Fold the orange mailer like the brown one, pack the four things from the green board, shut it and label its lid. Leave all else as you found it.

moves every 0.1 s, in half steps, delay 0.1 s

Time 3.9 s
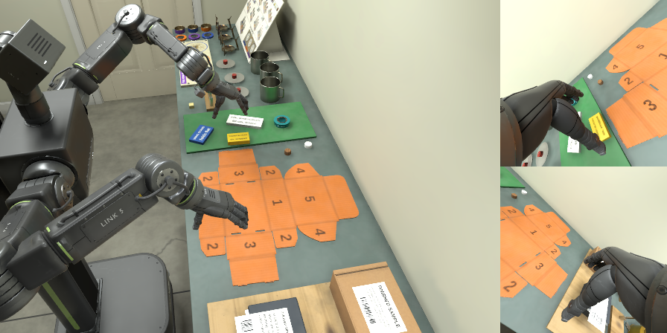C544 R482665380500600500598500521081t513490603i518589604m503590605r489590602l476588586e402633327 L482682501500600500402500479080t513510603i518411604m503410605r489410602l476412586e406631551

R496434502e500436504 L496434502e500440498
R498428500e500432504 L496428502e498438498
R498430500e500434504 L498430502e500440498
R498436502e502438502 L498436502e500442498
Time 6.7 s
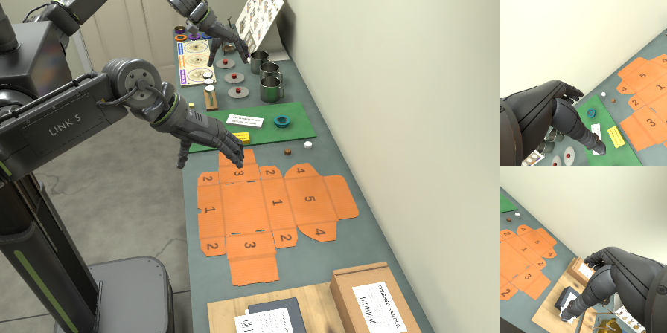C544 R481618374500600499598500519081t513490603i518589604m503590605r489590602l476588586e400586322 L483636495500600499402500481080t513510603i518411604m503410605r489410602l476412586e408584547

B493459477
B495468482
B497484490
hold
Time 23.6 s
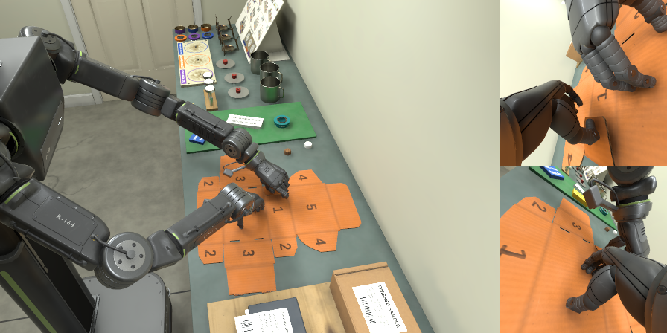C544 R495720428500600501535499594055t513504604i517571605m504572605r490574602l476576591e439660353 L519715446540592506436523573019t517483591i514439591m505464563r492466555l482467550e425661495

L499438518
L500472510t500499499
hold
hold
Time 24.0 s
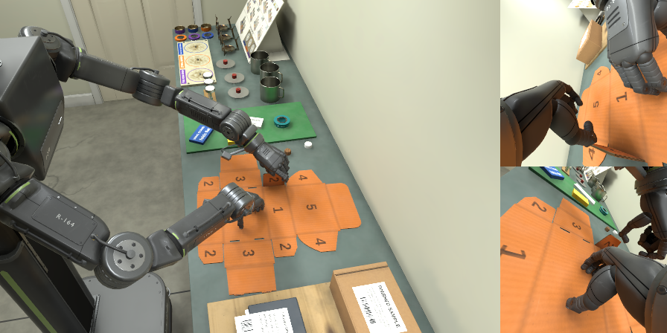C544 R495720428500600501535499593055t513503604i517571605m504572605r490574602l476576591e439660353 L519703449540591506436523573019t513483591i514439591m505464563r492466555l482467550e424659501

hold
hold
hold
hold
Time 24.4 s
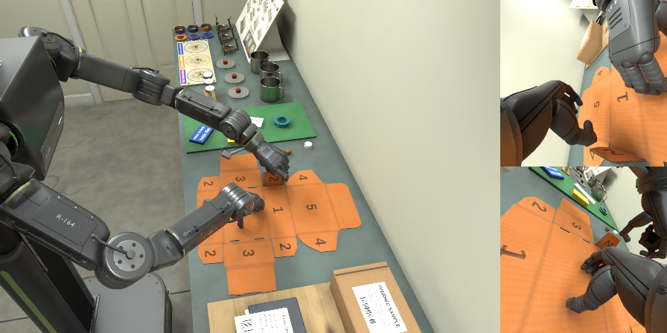C544 R495720428500600501535499594055t513503604i517571605m504572605r490574602l476576591e439660353 L519703450540591506436523573018t514482590i514439591m505464563r492466555l482467550e424659502

L504504502
L504506502
hold
hold
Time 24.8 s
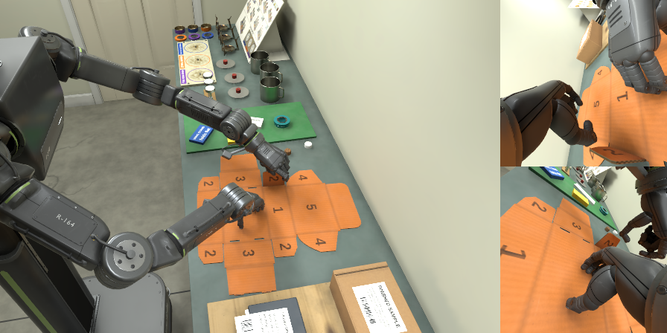C544 R495720428500600501535499594055t513503604i517571605m504572605r490574602l476576591e439660353 L519703450540591506436523573018t514482590i514439591m505464563r492466555l482467550e424658501

L502502502
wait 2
L494502504498500502500
L463502518494506506500e482498543
L423504534491514512500
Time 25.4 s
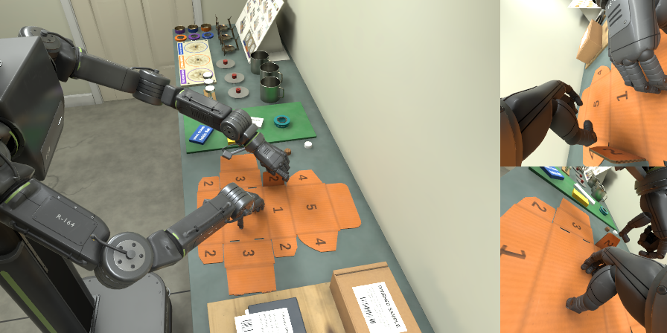C544 R495720428500600501535499594055t513503604i517571605m504572605r490574602l476576591e439660353 L519703450540592506436523573018t514482590i514439591m505464563r492466555l482467550e424658501

L392506547489520517500
L376508554487522521500
L370508554485524523500
L368508554485524523500
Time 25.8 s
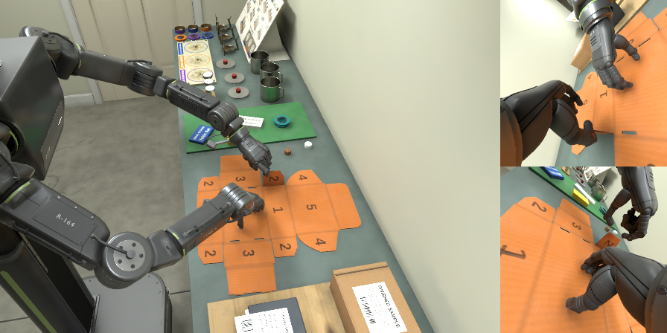C544 R495720428500600501535499594055t513503604i517571605m504571605r490574602l476576591e439660353 L503704457533594497441522578018t514482590i514439591m505464563r492466555l482467550e417658515

L368508554485524523500
L370510554485524523500
L372520552485524523500
L380536548487522523500
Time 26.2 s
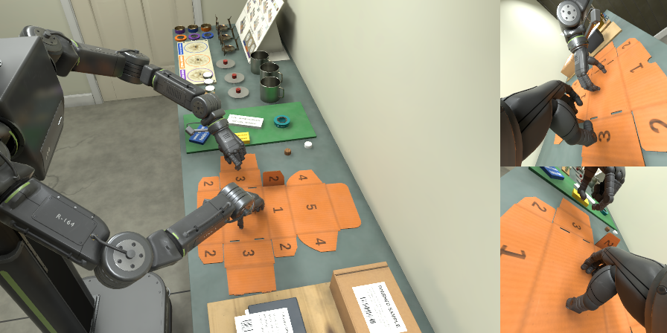C544 R495720428500600501535499593055t513503604i517571605m504571605r490574602l476576591e439660353 L483706465521597487449522583018t514482590i514439591m505464563r492466555l482467550e404656529

L409568534489518517500
L443594521
L474598505496506506500
L490582494
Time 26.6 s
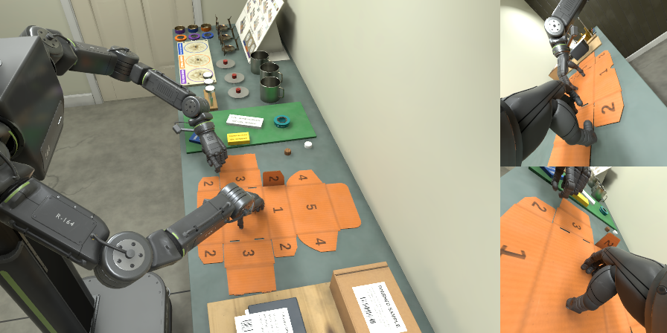C544 R494720428500600501536499593055t513503604i517571605m504571605r490574602l476576591e439660353 L469716470512597480454523586018t514482590i514439591m505464563r492466555l482467550e394657535

L499552486
L501528484
L503510482
L501506480
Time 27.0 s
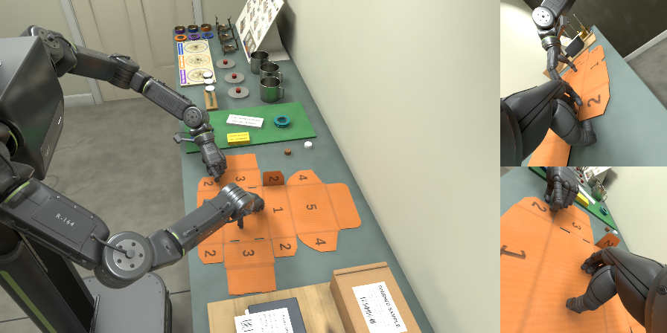C544 R494720428501600501535499593055t513503604i517571605m503571605r490574602l476576591e439660353 L468723468511597480455523586018t513482589i514439591m505464563r492466555l482467550e394662531

L503494480
L503480480t501501502e508488506
L503464478
L503452474t503498500
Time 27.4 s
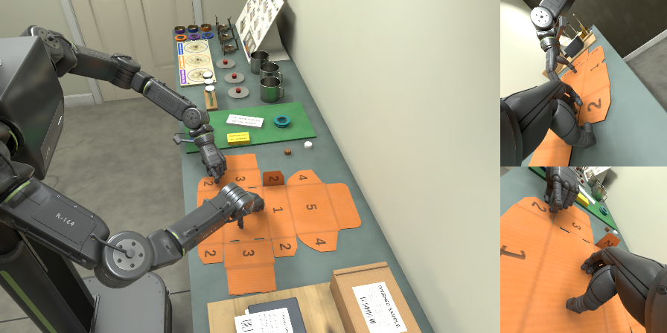C544 R495720428500600501536499593055t513503604i517571605m503571605r490574602l476576591e439660353 L468722466511597480455522586021t512485592i514439591m505464563r492466555l482467550e395662531

L504450466
L506452458t504495497
L507460444t504493497
L509470432
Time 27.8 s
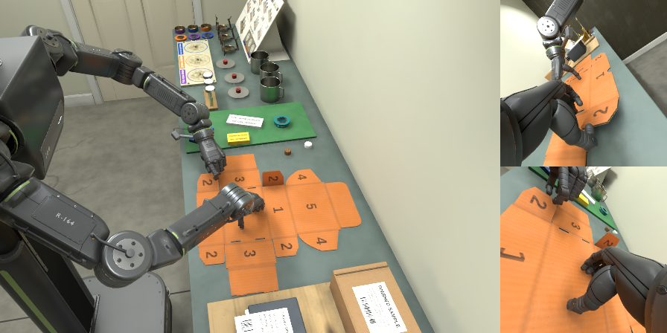C544 R495720428501600501536499593055t511503604i517570605m503570605r490574602l476576591e439660353 L469714463511597480455522586023t513487592i514439591m505464563r492466555l482467550e397659532

L508490418t503492498
L510510405t503492498
L510534405t502494500
L510552415t501501503
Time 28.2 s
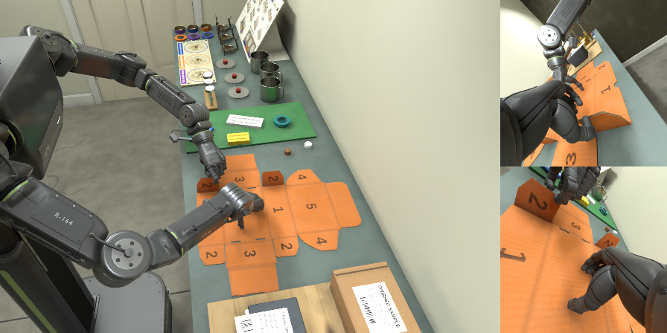C544 R494720428501600501536499593055t510504604i516571605m503572605r490574602l476576591e439660353 L470710451510598481455522587012t516476587i514439591m505464563r492466555l482467550e402659529

L509552434t500502502
L506556452t499503502
L503548470t499503501
L501528482t498504501
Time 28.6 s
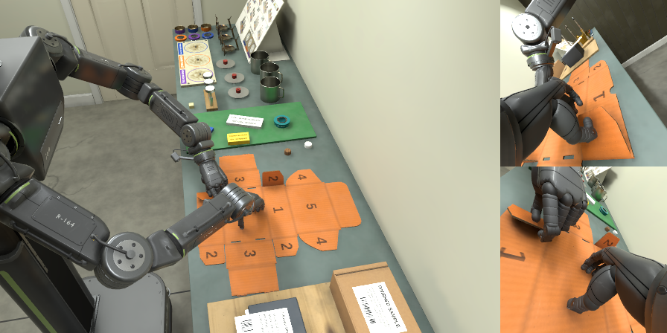C544 R495720428501600501535499594055t511503604i517571605m504572605r490574602l476576591e439660353 L471719441510597480455523586015t516479590i514439591m505464563r492466555l482467550e405665520

L500486496t498503501
L500444508
L501408520t499502501
L499392528e502452548
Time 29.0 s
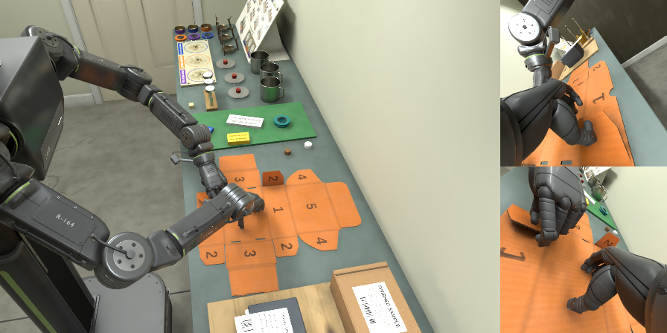C544 R495720428500600501535499594055t511503604i517571605m504572605r490574602l476576591e439660353 L471717440511597480455523586018t514482591i514439591m505464563r492466555l482467550e405666519

L499414524
Lt501499500
hold
L500494502
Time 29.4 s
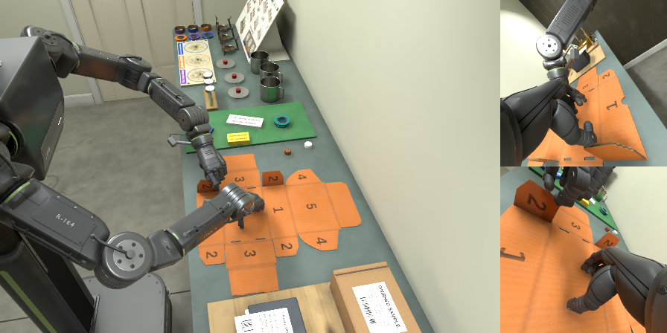C544 R495720428501600501535499594055t511503604i517571605m504572605r490574602l476576591e439660353 L471704443511597480455523586019t514483591i514439591m505464563r492466555l482467550e406660525

hold
hold
hold
hold
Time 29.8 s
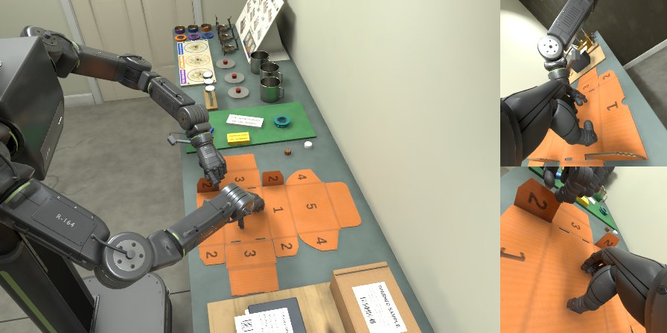C544 R495720428501600501535499594055t511503604i517571605m504572605r490574602l476576591e439660353 L470704444511597480455523586018t514482591i514439591m505464563r492466555l482467550e406659526

hold
L516500537500494500500
L529498575500488500500
L541498608500484502500
L544498622500482502500
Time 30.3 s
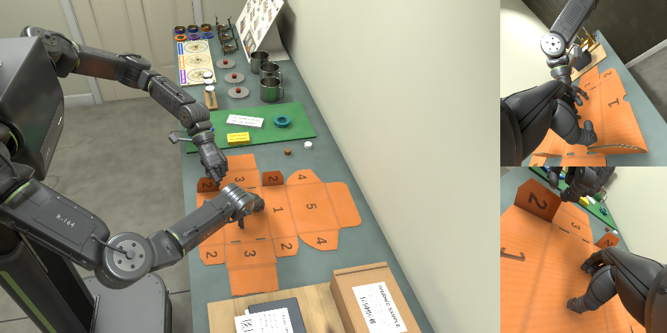C544 R495720428500600501535499594055t511503604i517571605m504572605r490574602l476576591e439660353 L472704448511597480453523585018t514482591i514439591m505464563r492466555l482467550e405658527

L546498626500482502500
L548498626502480500500
L548498624502480500500
L546498626502480500500
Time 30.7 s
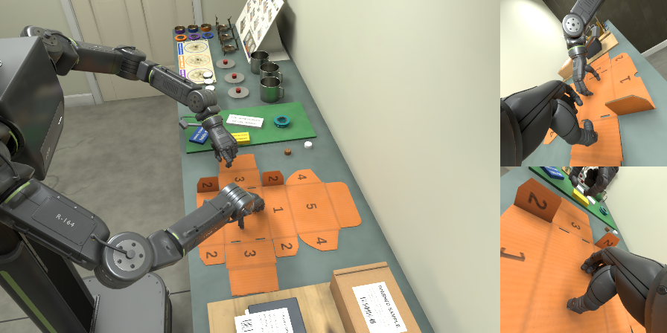C544 R495720428501600501535499594055t511503604i517571605m504571605r490574602l476576591e439660353 L479703466512597481445522580018t514482591i514439591m505464563r492466555l482467550e401655533

L544506624502480500500
L542518620502482500500
L533548601502486500500
L520578577
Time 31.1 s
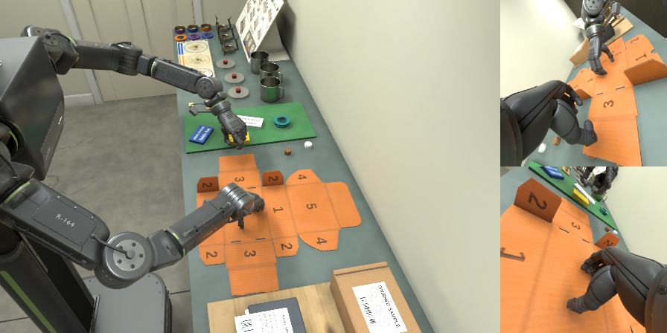C544 R495720428501600501535499594055t511503604i517571605m504571605r490574602l476576591e439660353 L486704486514598483436522574018t514482591i514439591m505464563r492466555l482467550e399653535

L508594546
L503594522e509536470
L502582506500498500500
L502564498
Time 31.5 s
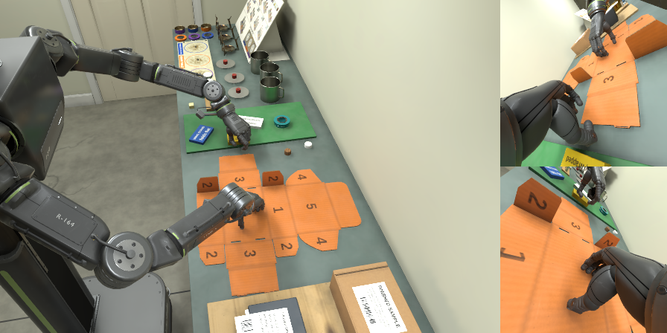C544 R495720428501600501535499594055t511503604i517570605m504571605r490574602l476576591e439660353 L488716496514598484434522572018t514482591i514439591m505464563r492466555l482467550e399658532

L502542492
L501522484
L501510480
L503506476t500500501
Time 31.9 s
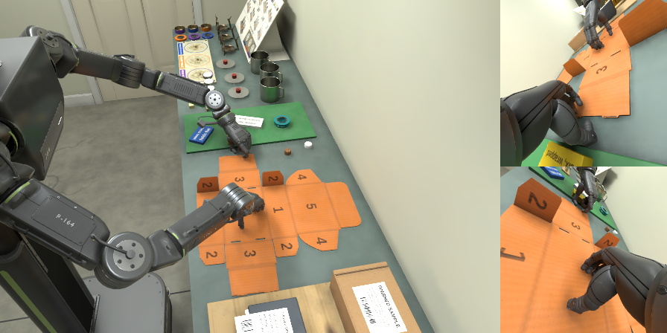C544 R495720428501600501535499594055t511503604i517571605m504571605r490574602l476576591e439661353 L489723495515598484433522571018t513482590i514439591m505464563r492466555l482467550e400661529

L505494476t501500501
L503480480
L503466480t502500501
L505454476t503499500
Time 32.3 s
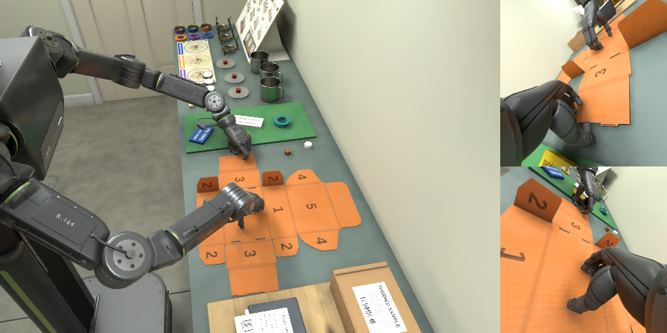C544 R495720428501600501535499594055t511503604i517570605m504571605r490574602l476576591e439661353 L489723493514598485433521572020t511483591i514439591m505464563r492466555l482467550e401660529

L505448468t504498499
L506448458t505496498
L506452450t506494498
L506458450t508493497
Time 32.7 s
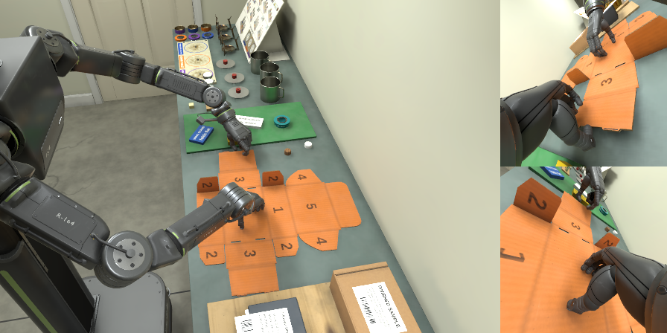C544 R495720428501600501535499594055t511502604i517570605m504570605r490574602l476576591e439661353 L489715490515598485433521572023t510487592i514439591m505464563r492466555l482467550e400657531

L503464472t509492497
L500474504t509491498
L496502538t508493498
L493528560t504496500e484500509
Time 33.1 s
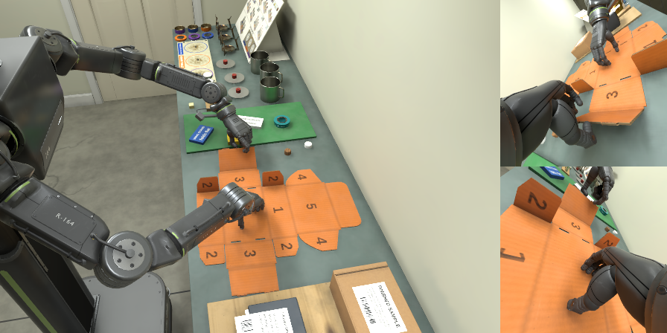C544 R495720428501600501536499593055t511503604i517570605m504571605r490574602l476576591e439661353 L490709486514598484434521572018t515482589i514439591m505464563r492466555l482467550e401655532

L493554558t498502501
L496566544t496504502
L497554524t496504501
hold
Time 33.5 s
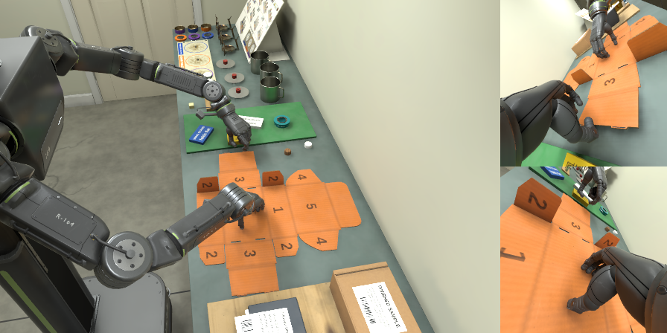C544 R495720428501600501535499594055t511503604i517571605m504571605r490574602l476576591e439660353 L489714495514598484434522572016t516480590i514439591m505464563r492466555l482467550e400656533

hold
hold
hold
hold
